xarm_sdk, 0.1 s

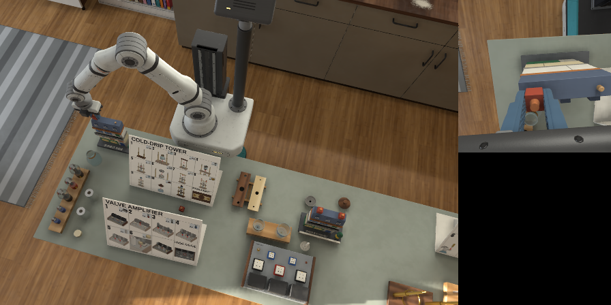R 163 -466 1001, -7 0 -100, -1 100 0, 22. Base. Camera 824 285 2474, -39 -7 -92, -24 97 3
arm.set_servo_cartesian([162.9, -466.5, 1000.8, 180.0, -4.0, -179.4])
arm.set_gripper_position(166)
base.move(0.0, 0.0, 0.0)

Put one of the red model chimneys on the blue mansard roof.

arm.set_servo_cartesian([162.8, -466.3, 993.3, 180.0, -4.0, -179.3])
arm.set_gripper_position(0)
base.move(-0.1, -0.1, 0.0)
